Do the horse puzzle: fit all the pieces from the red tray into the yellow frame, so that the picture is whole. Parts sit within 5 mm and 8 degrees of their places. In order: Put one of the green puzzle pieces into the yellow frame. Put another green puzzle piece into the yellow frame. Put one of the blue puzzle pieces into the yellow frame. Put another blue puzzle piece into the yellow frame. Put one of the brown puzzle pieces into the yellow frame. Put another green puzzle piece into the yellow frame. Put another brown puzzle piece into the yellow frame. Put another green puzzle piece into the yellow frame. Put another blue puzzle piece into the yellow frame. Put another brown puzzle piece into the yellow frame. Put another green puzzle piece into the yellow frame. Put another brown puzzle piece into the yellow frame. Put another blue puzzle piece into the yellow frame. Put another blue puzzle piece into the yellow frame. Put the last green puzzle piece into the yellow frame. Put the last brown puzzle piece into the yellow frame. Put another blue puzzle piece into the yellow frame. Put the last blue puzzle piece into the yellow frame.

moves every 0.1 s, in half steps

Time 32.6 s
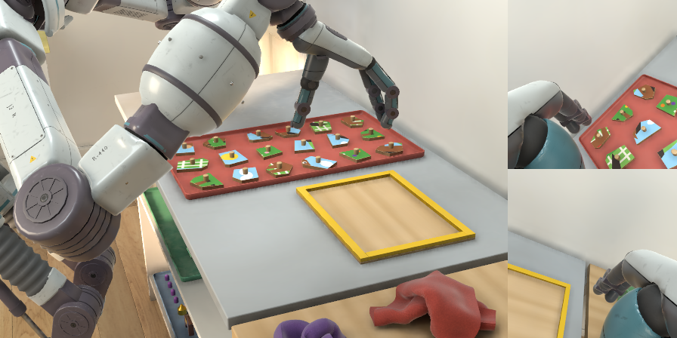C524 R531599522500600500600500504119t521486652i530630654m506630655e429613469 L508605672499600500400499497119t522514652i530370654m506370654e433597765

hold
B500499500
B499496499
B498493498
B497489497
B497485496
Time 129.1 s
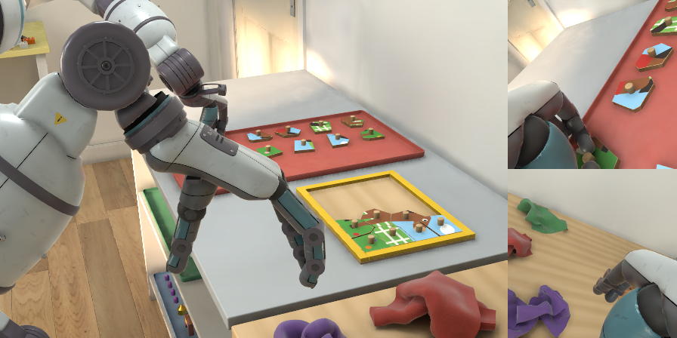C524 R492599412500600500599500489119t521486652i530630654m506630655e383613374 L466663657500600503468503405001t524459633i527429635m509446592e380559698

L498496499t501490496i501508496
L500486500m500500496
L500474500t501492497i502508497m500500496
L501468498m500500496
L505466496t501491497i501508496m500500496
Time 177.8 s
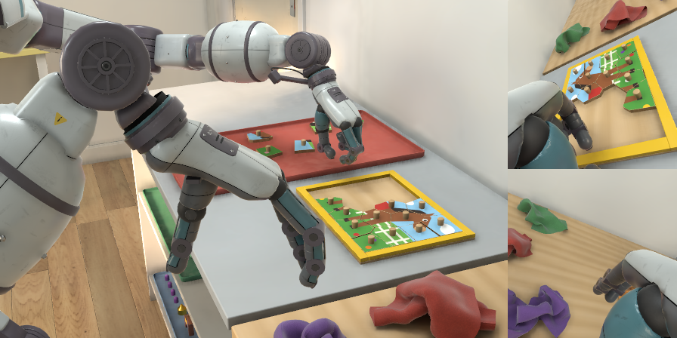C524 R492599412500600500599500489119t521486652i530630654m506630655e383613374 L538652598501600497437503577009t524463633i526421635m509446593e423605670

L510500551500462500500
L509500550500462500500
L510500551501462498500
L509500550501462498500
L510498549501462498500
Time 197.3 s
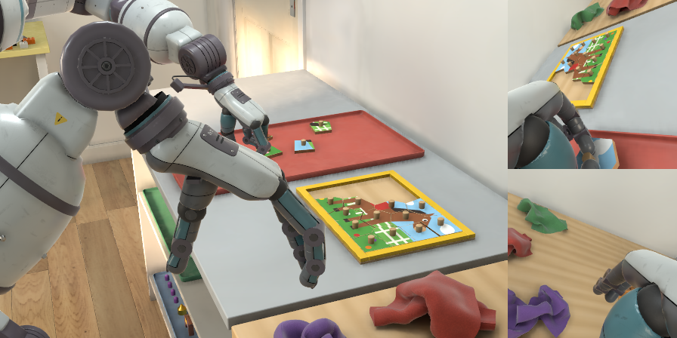C524 R492599412500600500599500489119t521486652i530630654m506630655e383613374 L488654605502600498416503554000t524457633i527430635m509446580e384570696

hold
hold
L515496494
L533490486500498500500
L554492477500496500500e535564483
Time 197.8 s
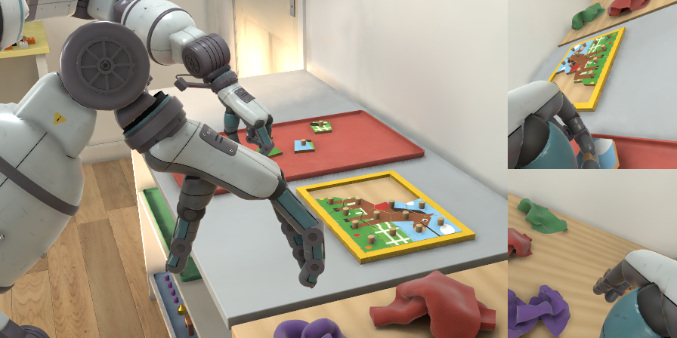C524 R492599412500600500599500489119t521486652i530630654m506630655e383613374 L491653604502600498416503554000t524458633i527430635m509445579e386574695

L570498472501494498500e549578472
L585500467501494498500m500499499e560592462
L591500463501494498500e569590454
L593500460501494498500t501495498i501505497m500499500
L593500460499492497500t501494498i501506497
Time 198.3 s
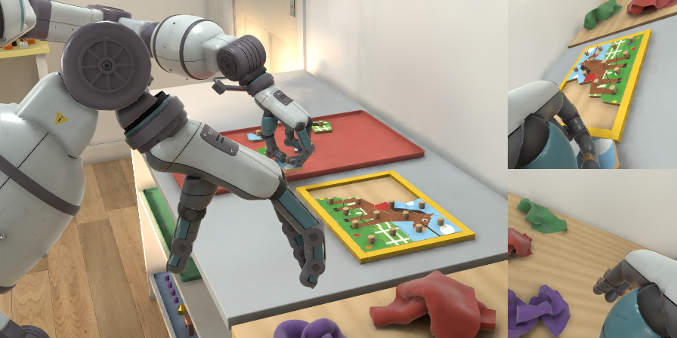C524 R492599412500600500599500489119t521486652i530630654m506630655e383613374 L513653595502600498413503550000t524458633i527430635m509444578e403597684

L595500461499492497500t501493497i501507496
L595500461502494496500t501492497i501508496
L595500461502494496500t501491497
L593500460500492496500
L594502463500492496500i502509496e569524433
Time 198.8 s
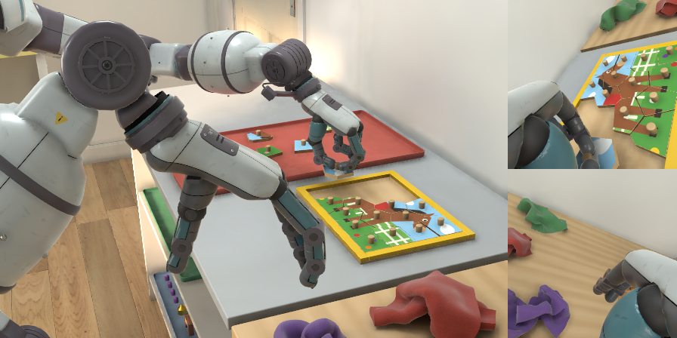C524 R492599412500600500599500489119t521486652i530630654m506630655e383613374 L536653585503600498411504545000t524457633i527430635m509444579e423611666

L594502463502494496500t501491496e570516431
L591500463501494498500e568512430
L587504463499492497500e561512431
L578510470
L561518476500496496500
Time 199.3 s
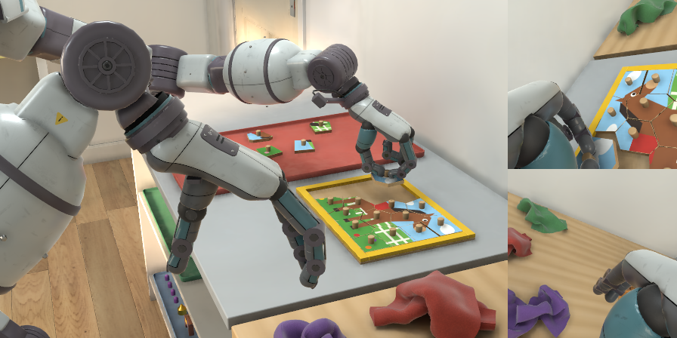C524 R492599412500600500599500489119t521486652i530630654m506630655e383613374 L563653574504600497408505539000t524457633i528430635m509444579e441614647

L536526488502496496500
L516528495
L504518500
L502508501t501494498i500506497
Lt501497499i500504498m500500499
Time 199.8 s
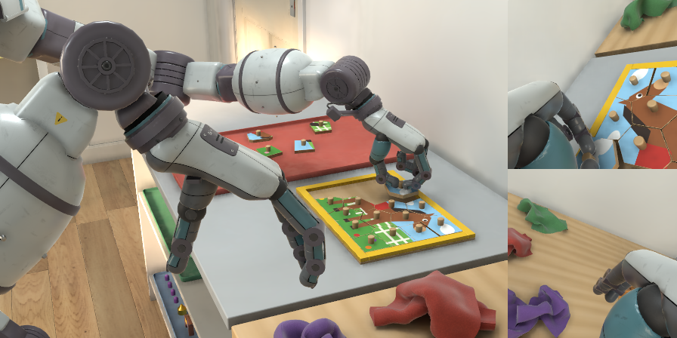C524 R492599412500600500599500489119t521486652i530630654m506630655e383613374 L568658572505600498408506538000t524457633i528430635m509444579e443616642

hold
hold
L499504502498498499500
L497508501498496499500
L497512501
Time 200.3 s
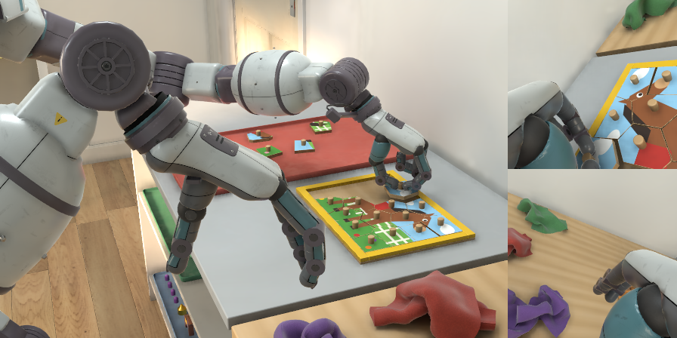C524 R492599412500600500599500489119t521486652i530630654m506630655e383613374 L568659572506600497407507536000t524458633i527430635m509444578e443616643

L500512500
L501512498
L502510496
L506508494
L507504492
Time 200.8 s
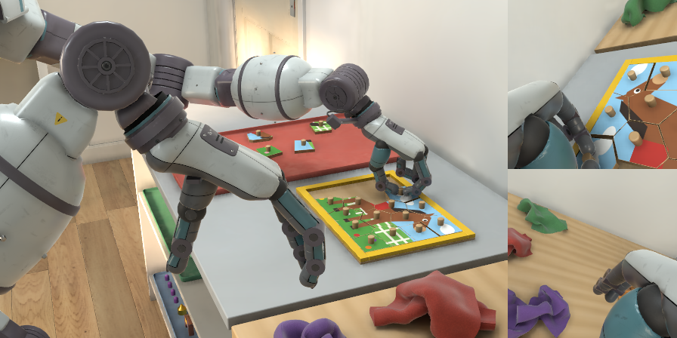C524 R492599412500600500599500489119t521486652i530630654m506630655e383613374 L568662572506600497407507536000t524458633i527430635m509444578e443618641

Lt501495498m500500501
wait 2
Lt500498499i500502499
Lt500500501i500501500m500500499
L500502500500498500500t500501500i500499500
Lt500501500
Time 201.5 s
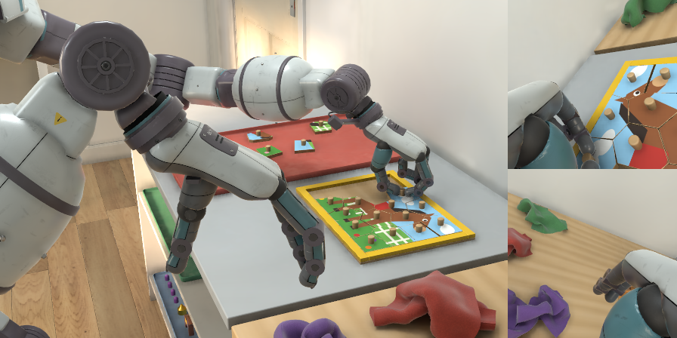C524 R492599412500600500599500489119t521486652i530630654m506630655e383613374 L569662571506600497407507536001t524458633i527429636m509444578e443618641

L500498500t500501500i500499500
L500492500t500502500i500499500
L502482501t500506501i499494500m500500501
L499474502t501507500i499491499m500501507
L492464510498494499500t500504500i499493500m500502510
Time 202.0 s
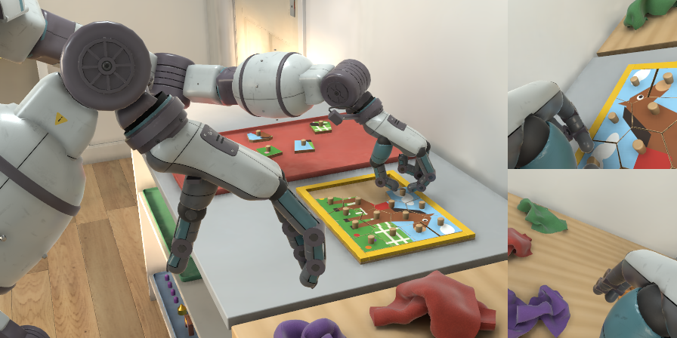C524 R492599412500600500599500489119t521486652i530630654m506630655e383613374 L569659571506600497407507535009t524463633i526423635m509444580e444617641

L481462522500488500500t501500500i500497500m500501510
L465472542499478502500t500498500m500500507
L454486559499468502500i500501500m500500505e458496552
L445496566499464502500e451498555
L444498568499462502500m500500502e451498551
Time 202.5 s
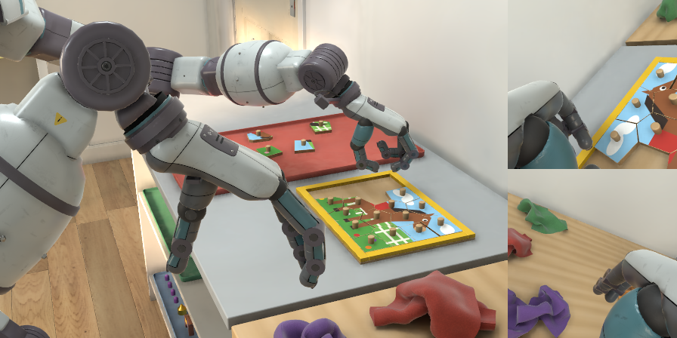C524 R492599412500600500599500489119t521486652i530630654m506630655e383613374 L560653581506600498402507516010t524463633i526420635m509446591e435615653

L444500568501462503500
L444500568501462503500
L444502569501462503500
L445500570501462503500
L444500568501462503500
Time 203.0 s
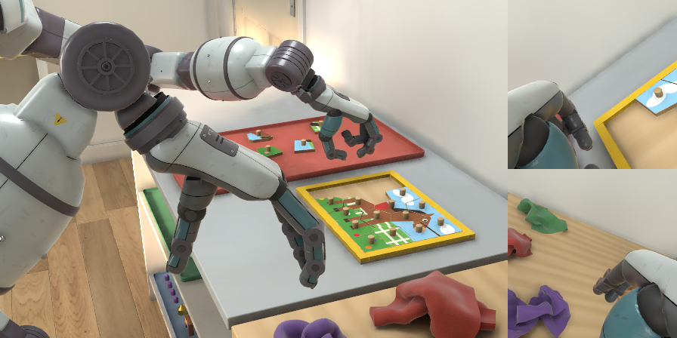C524 R492599412500600500599500489119t521486652i530630654m506630655e383613374 L545653600506600499402506481009t524463633i526421635m509446592e422615665

L444500568500462504500
L444502568500462504500e462484536
L444502568501464503500
L445500570501462503500
L445500570501462503500
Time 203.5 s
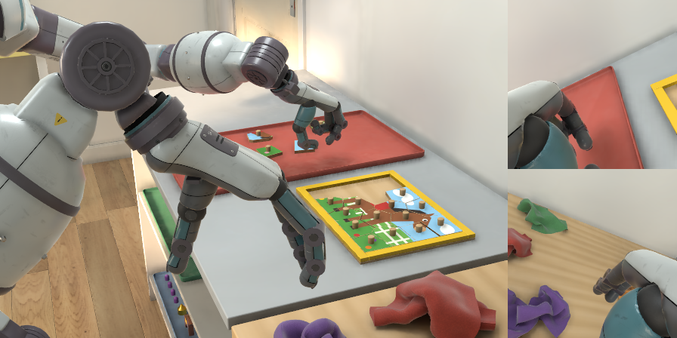C524 R492599412500600500599500489119t521486652i530630654m506630655e383613374 L529652620505600500417504445009t524463633i526421635m509446592e410611674

L444502568503462504500
L444502568502462505500
L444500568500462504500e468474526
L444500569501462503500e467470527
L445500570501462503500e468472526
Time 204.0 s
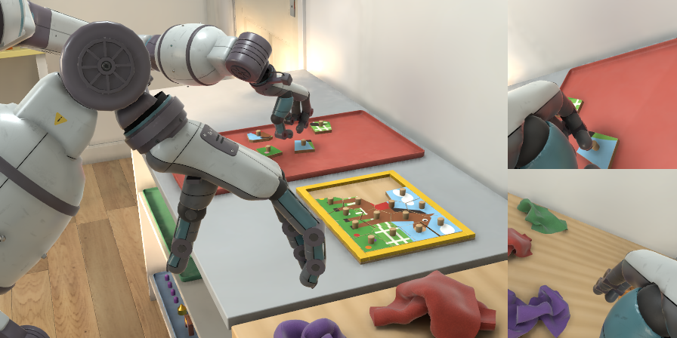C524 R492599412500600500599500489119t521486652i530630654m506630655e383612374 L514652639504600501441503419009t524463633i526421635m509446592e400605682

L444502569503462504500e469474524
L445500570503462504500
L444502568500462504500
L448502565500464504500
L453502561501466503500
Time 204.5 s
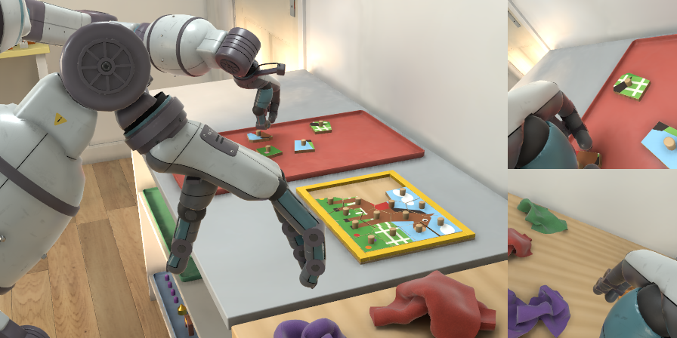C524 R492599412500600500599500489119t521486652i530630654m506630655e383613374 L499652657501600502472502404009t524463633i526421635m509446592e391597688

L462506548501474503500
L475510532501482503500
L487508516
hold
hold
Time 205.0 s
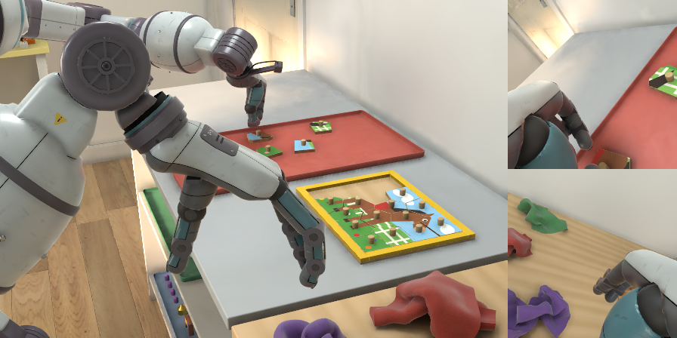C524 R492599412500600500599500489119t521486652i530630654m506630655e383613374 L493654665500600503485502401009t524463633i526421635m509446592e387593691

hold
L502516501
L503530499
L501534498e502510496
L500532500
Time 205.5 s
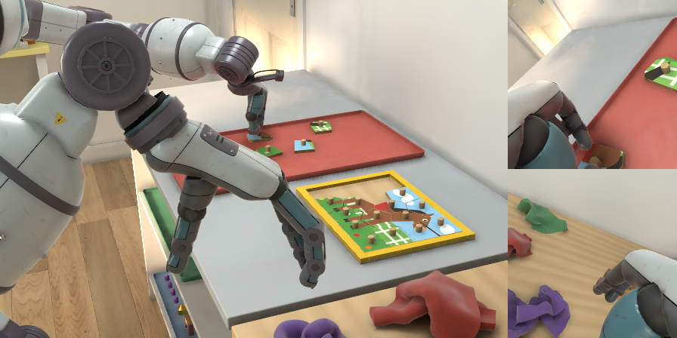C524 R492599412500600500599500489119t521486652i530630654m506630655e383613374 L493659665500600503485503401009t524463633i526421635m509446592e388595690

L500524500
L498520499
L500510500
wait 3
Lt500498500i500503500
L500502500500498500500t500496500i501505500
